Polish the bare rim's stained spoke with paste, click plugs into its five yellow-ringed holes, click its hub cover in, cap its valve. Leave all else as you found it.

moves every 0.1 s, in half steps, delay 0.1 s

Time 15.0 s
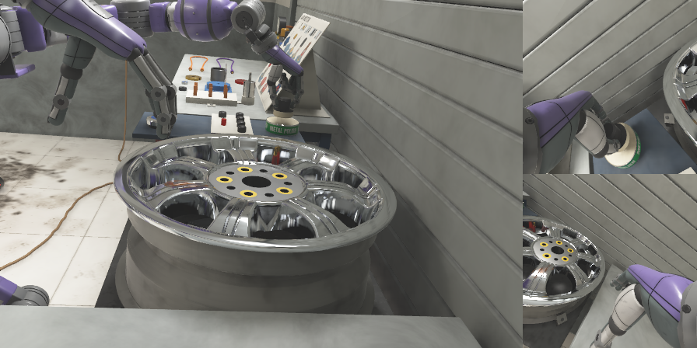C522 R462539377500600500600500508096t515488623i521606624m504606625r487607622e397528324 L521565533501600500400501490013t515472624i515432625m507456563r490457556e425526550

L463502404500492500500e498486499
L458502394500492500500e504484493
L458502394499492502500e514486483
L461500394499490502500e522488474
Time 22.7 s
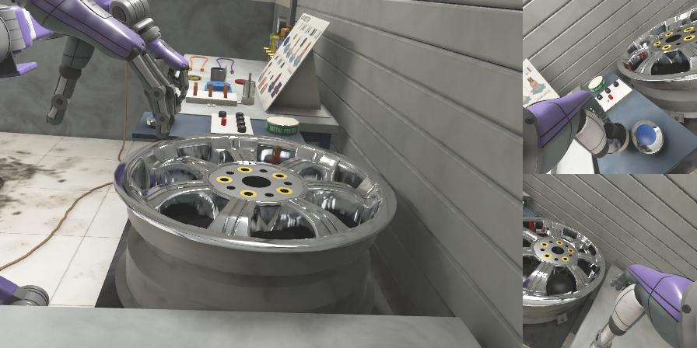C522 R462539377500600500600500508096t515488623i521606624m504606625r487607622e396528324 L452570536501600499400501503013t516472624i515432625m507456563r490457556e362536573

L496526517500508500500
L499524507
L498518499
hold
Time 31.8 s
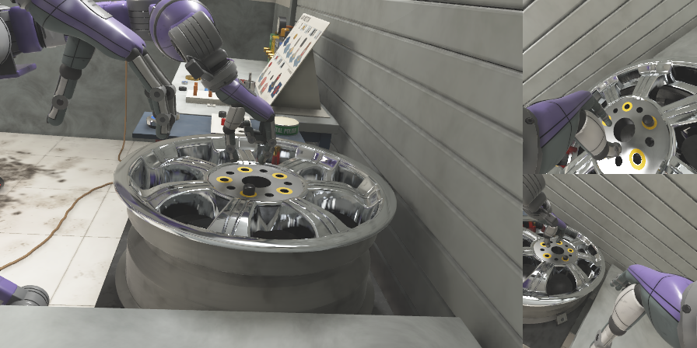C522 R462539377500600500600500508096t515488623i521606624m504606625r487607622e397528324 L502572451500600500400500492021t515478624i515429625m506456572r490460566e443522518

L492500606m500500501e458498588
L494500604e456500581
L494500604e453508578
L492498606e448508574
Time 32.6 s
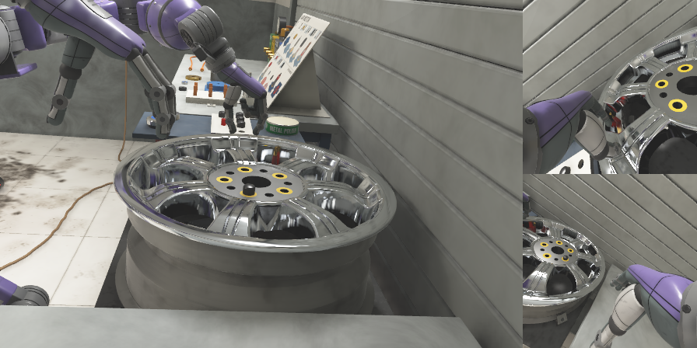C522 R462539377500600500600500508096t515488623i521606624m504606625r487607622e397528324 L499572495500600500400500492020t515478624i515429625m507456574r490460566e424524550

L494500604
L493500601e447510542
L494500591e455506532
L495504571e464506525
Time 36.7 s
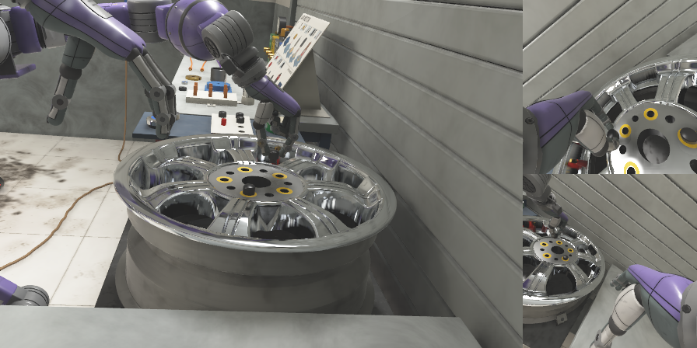C522 R462539377500600500600500508096t515488623i521606624m504606625r487607622e397528324 L515571455499600500400499492007t515469624i515439625m507455563r490458556e445523514

L519512422
L515516445
L510516466
L504512483
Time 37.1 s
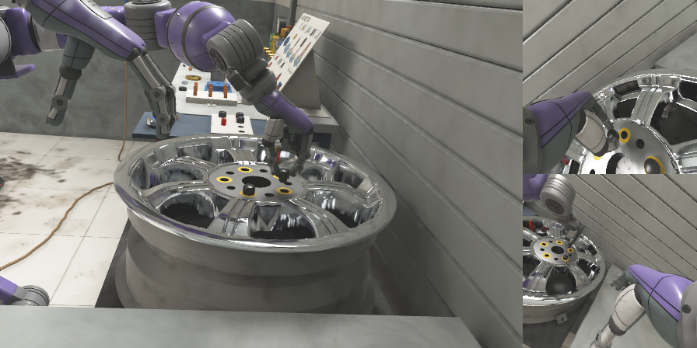C522 R462539377500600500600500508096t515488623i521606624m504606625r487607622e397528324 L519573439499600500400500492007t515469624i515439625m507455563r490458556e447525497

hold
hold
hold
hold
hold
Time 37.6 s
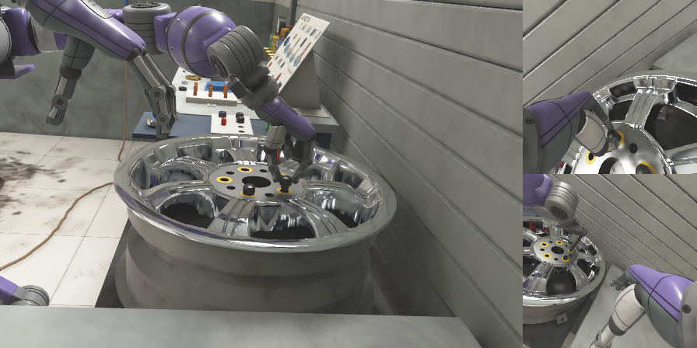C522 R462539377500600500600500508096t515488623i521606624m504606625r487607622e397528324 L520575437500600500400500492007t515469624i515439625m507455563r490458556e447526494

L500504500
L500508500500498500500
L500512500
L500514500
hold
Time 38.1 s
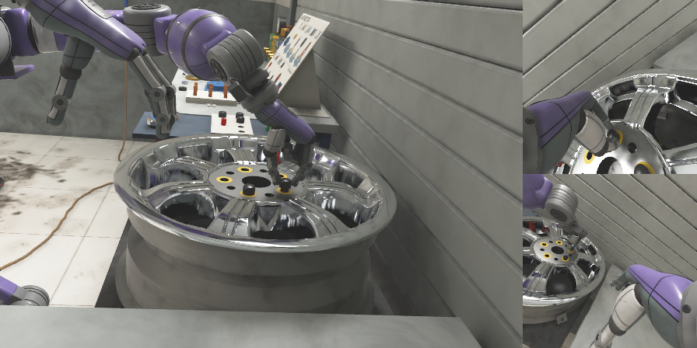C522 R462539377500600500600500508096t515488623i521606624m504606625r487607622e397528324 L520577437500600500400500491007t515469624i515439625m507455563r490458556e447526494

hold
hold
Lt501489497i502510497r500499500
Lt500496499i500503499r500499500
Lt500501500i500499500r500501500
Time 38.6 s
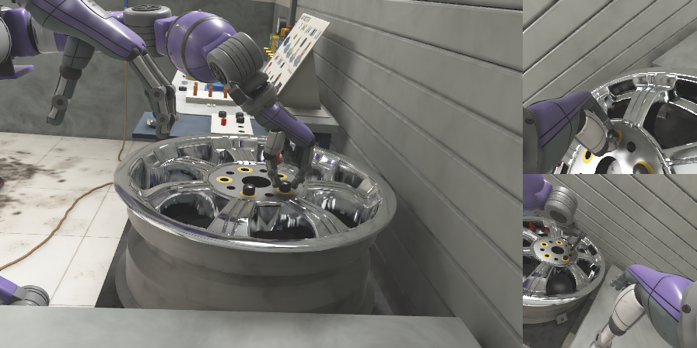C522 R462539377500600500600500508096t515488623i521606624m504606625r487607622e397528324 L520577437500600500400500491007t515469624i516439625m507455563r490457556e447527494

L500498500t500501500i500499500r500501500
L500496500t500502500i500499500
L500492500t500502500i500498500
L500484500t500506500i500494500m500500502r500500502
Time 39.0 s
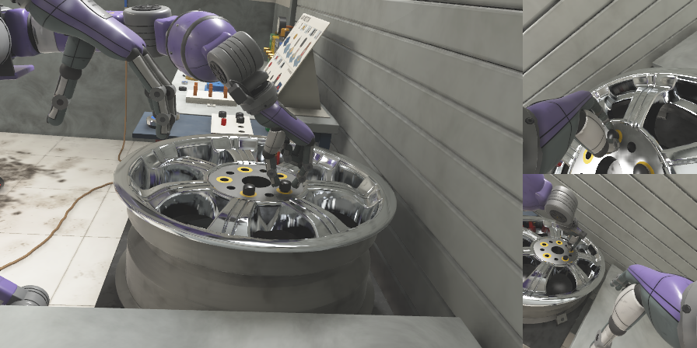C522 R462539377500600500600500508096t515488623i521606624m504606625r487607622e397528324 L520577437500600500400500491011t515472624i515437625m507455563r490458556e447527494

L499476504t500506500i500493500r500501505
L494474529m500502507r500501505
L487482557i500497500m499502508r500501506
L482490587m499501507r500501505e488482592
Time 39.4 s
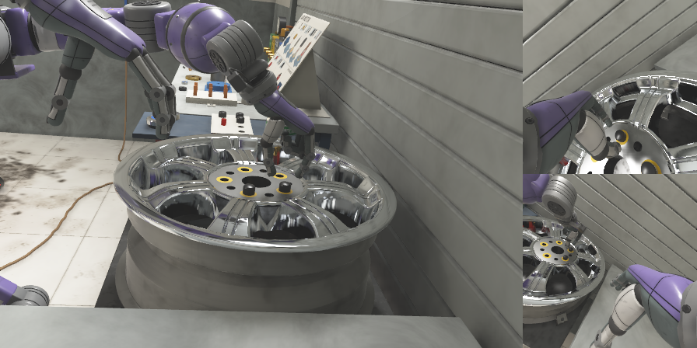C522 R462539377500600500600500508096t515488623i521606624m504606625r487607622e397528324 L519572441500600500400500491019t515477624i515430625m507457568r490459561e447525497

L478496601m500500504
L476498610
L475502612m500499502r500500501
L476500610e462498601
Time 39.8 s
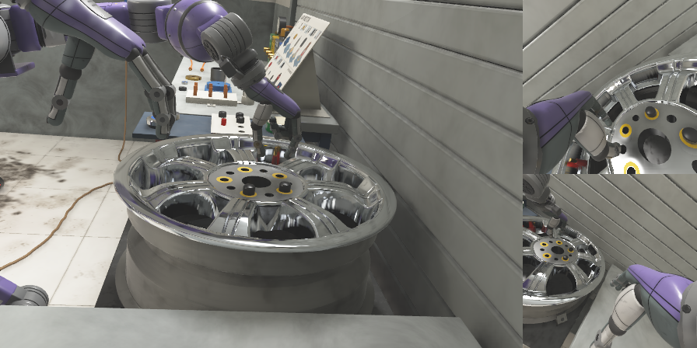C522 R462539377500600500600500508096t515488623i521606624m504606625r487607622e396528324 L514572461501600500400501491020t515478624i515429625m507457573r490460565e444523517

L475500612e457496595
L474500609
L476496607
L476502610
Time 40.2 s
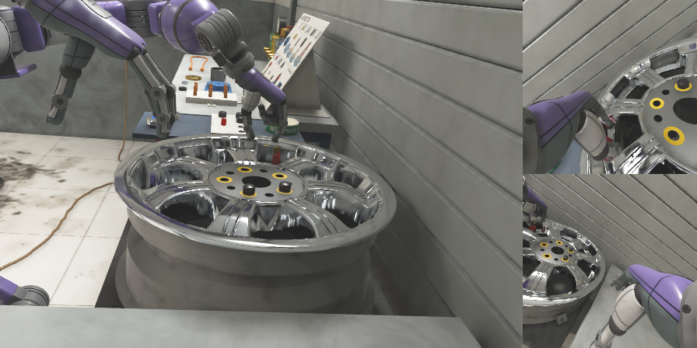C522 R462539377500600500600500508096t515488623i521606624m504606625r487607622e397528324 L509572484500600500400500492020t515478624i515429625m506456574r490460566e435523537

L477500609e443506572
L477500609e439506567
L476498607e437508560
L474500609e435510556
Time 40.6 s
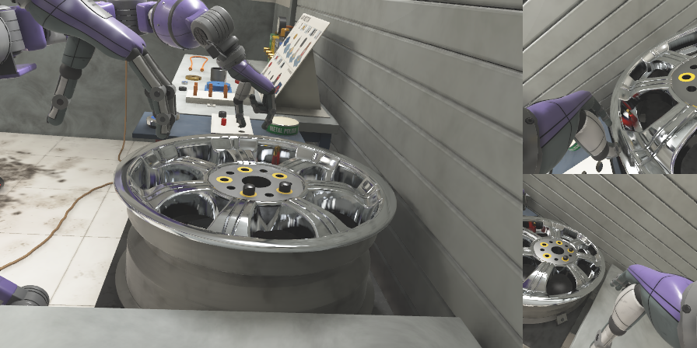C522 R462539377500600500600500508096t515488623i521606624m504606625r487607622e397528324 L504572507500600500400500492020t515478624i515429625m506456574r490460566e423525552

L474498609e438510550
L477500603e441510542
L480500595e448510535
L484504575e460506524
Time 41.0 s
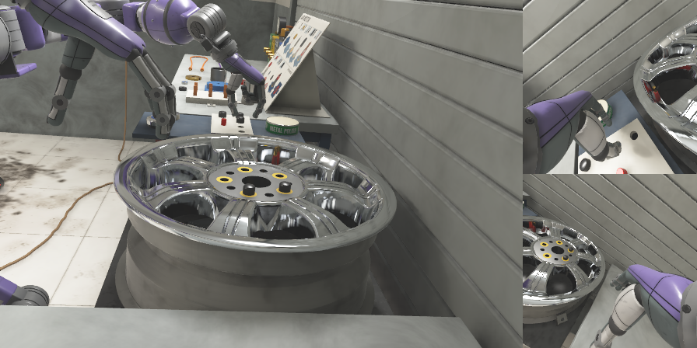C522 R462539377500600500600500508096t515488623i521606624m504606625r487607622e397528324 L498571529500600500400500492020t515478624i515429625m506456574r490460566e409527562

L488508552
L494510529500500500500
L499512510
L500508500
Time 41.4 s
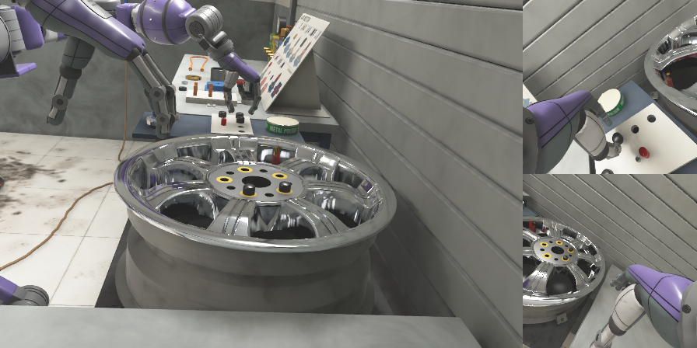C522 R462539377500600500600500508096t515488623i521606624m504606625r487607622e397528324 L496573538500600500400500492020t515478624i515429625m506456574r490460566e403529566

hold
hold
hold
L500514500t500495500i500505500
L500524500t500490500i500511500
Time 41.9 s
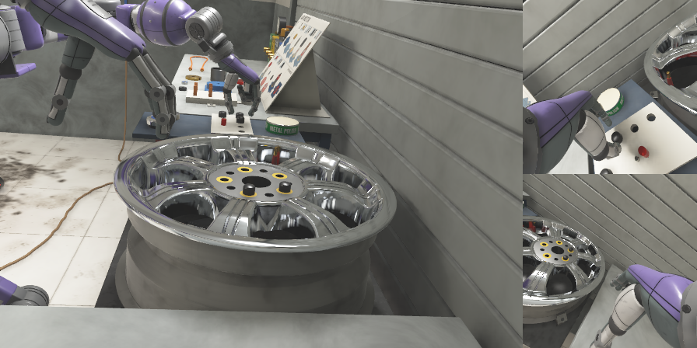C522 R462539377500600500600500508096t515488623i521606624m504606625r487607622e397528324 L496574538500600500400500492020t515478624i515429625m506456574r490460566e403529566

L500522500t500497500i500503500
L500512500t501492499i501508498m500500498r500500498
Lt500498500i500504500m500501500r500500501
Li500503500r500500501
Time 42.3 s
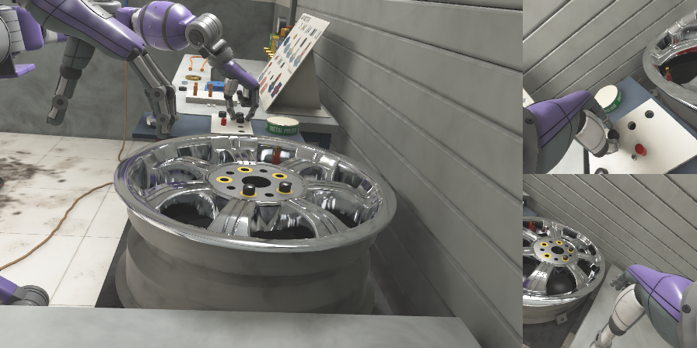C522 R462539377500600500600500508096t515488623i521606624m504606625r487607622e397528324 L496578538500600500400500492010t515471624i516436625m506456574r490460565e403530566

Lt500498499i500502499r500500501
Lt501491497i501508497m500500497r500500497
Lt501486496i502512496
Li502512496m500500497r500500497
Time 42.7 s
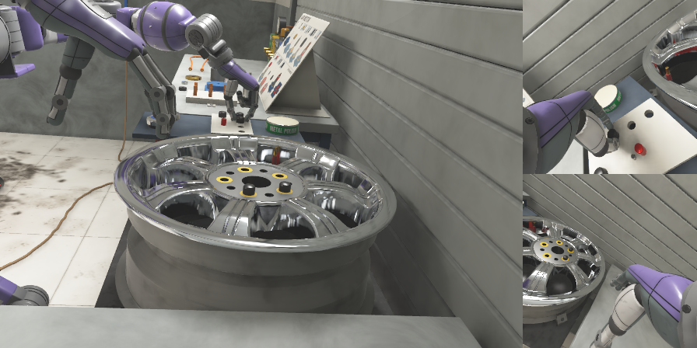C522 R462539377500600500600500508096t515488623i521606624m504606625r487607622e397528324 L496578538500600500400500492007t515470624i516438625m506457574r490460565e402530566

L500498500t501486496i502513496m500500497r500500497
L500486500m500500497r500500497
L501474496m500500497r500500497
L499466476m500500497r500499497
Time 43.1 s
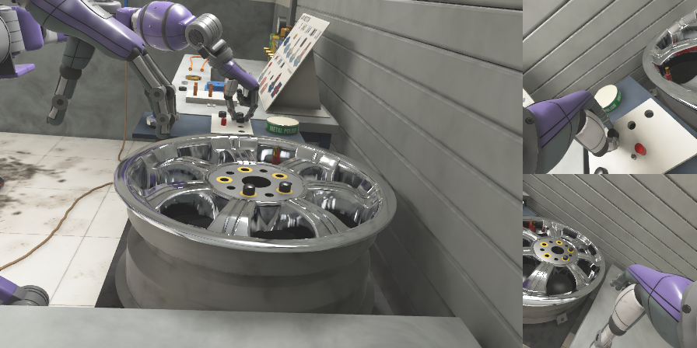C522 R462539377500600500600500508096t515488623i521606624m504606625r487607622e397528324 L496577538500600500400500492006t515469624i516438625m506457569r490460561e402530566

L499466452
Re500502500 L497474422m500500497r500499497e528480485
L497488404e538478477
L496496392
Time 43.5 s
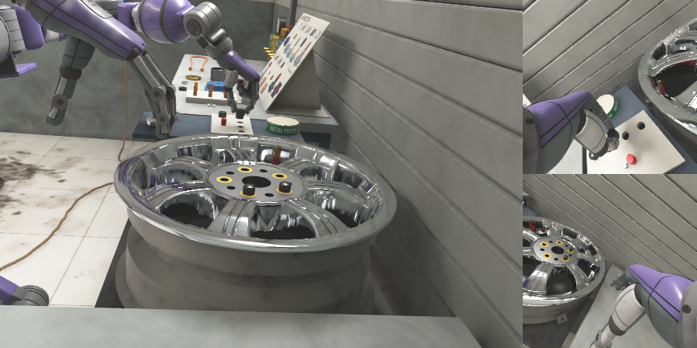C522 R462539377500600500600500508096t515488623i521606624m504606625r487607622e397528324 L496571529500600500400500491006t515469624i516438625m507457566r490459558e406527564

L496500392m500499498r500499499
L496502395
L496502392500502500500
L496502392e554484451
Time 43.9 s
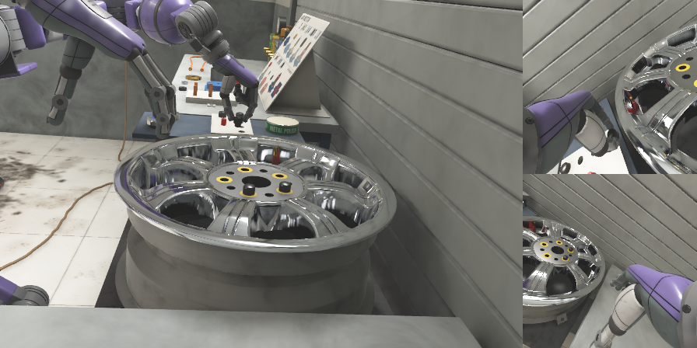C522 R462539377500600500600500508096t515488623i521606624m504606625r487607622e397528324 L495570507500600500400500491006t515469624i516438625m507456563r490458556e416525558

L494504391
L495502394
L496502392
L496502392e553490427
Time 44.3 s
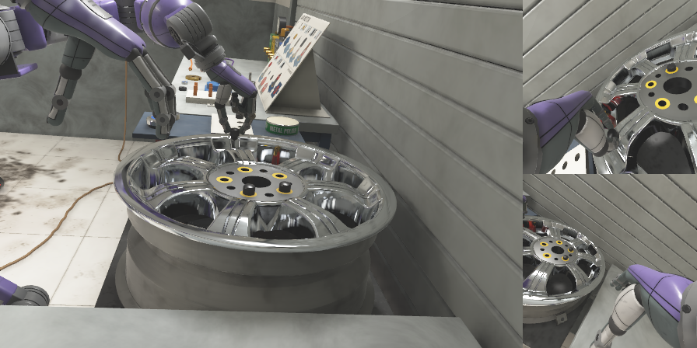C522 R462539377500600500600500508096t515488623i521606624m504606625r487607622e397528324 L494571485500600500400500492007t515469624i516438625m507456563r490457556e427522546

L496502392e548488423
L496502395e544488419
L495504397e541494414
L496506405e534498419
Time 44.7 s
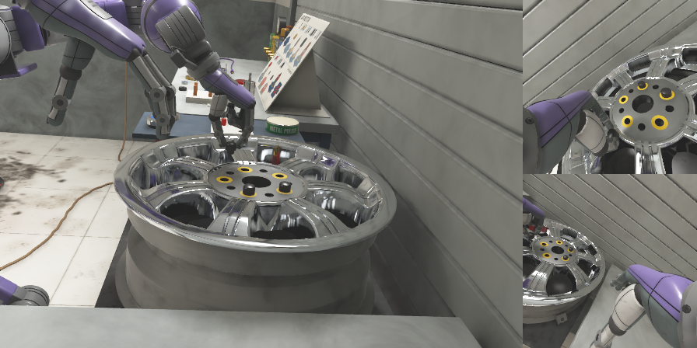C522 R462539377500600500600500508096t515488623i521606624m504606625r487607622e397528324 L494571463500600500400500492006t515469624i516438625m507456563r490457556e438520530

L495514418e526506431
L497514441e518506447
L500520463
L500512484
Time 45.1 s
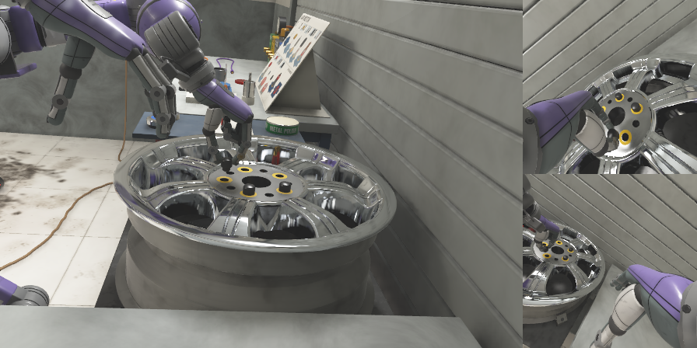C522 R462539377500600500600500508096t515488623i521606624m504606625r487607622e397528324 L493573446500600500400500492006t515469624i516438625m507456563r490457556e444521516

hold
hold
L500500500
hold
L500506500
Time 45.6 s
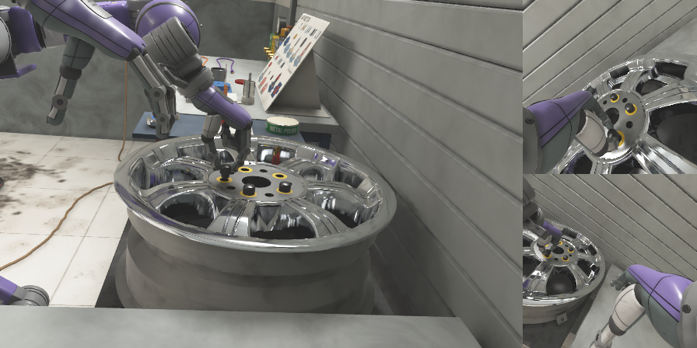C522 R462539377500600500600500508096t515488623i521606624m504606625r487607622e397528324 L493575444500600500400500492006t515469624i516438625m507456563r490457556e444522514

L500510500
L500514500
L500514500
L498510499
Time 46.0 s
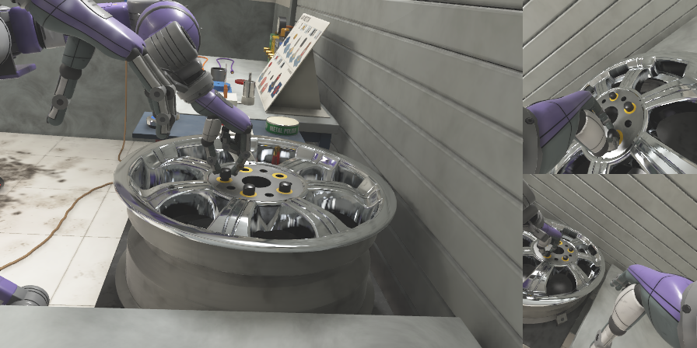C522 R462539377500600500600500508096t515488623i521606624m504606625r487607622e397528324 L493577444500600500400500492006t515469624i516438625m507456563r490457556e445523514

hold
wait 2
Lt501493498i501507498
Lt500501500i500501500
L502498501i500499500
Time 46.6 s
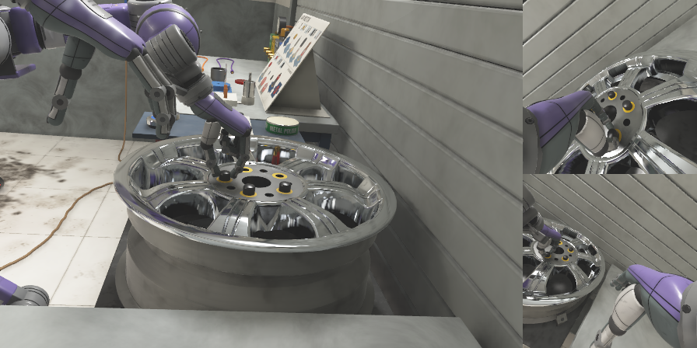C522 R462539377500600500600500508096t515488623i521606624m504606625r487607622e397528324 L493578443500600500400500492007t515469624i516438625m507456563r490457556e445523514

Lt500501500i500498500
L500496500t500501500i500498500
L500494500t500502500i500497500
L500484500t500506500i500494500m500501504r500501504
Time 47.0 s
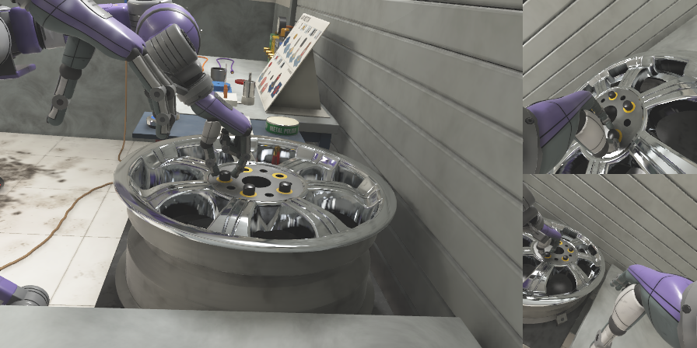C522 R462539377500600500600500508096t515488623i521606624m504606625r487607622e397528324 L493577444500600500400500492010t515471624i516436625m507456563r490457556e445523514

L499474504i499494500m500501507r500501505
L498474527500498500500m500501507r500501505
L497482557t500502500m500500506r500501505e482490553
L495490587i500499500m500500504r500501505e471492578
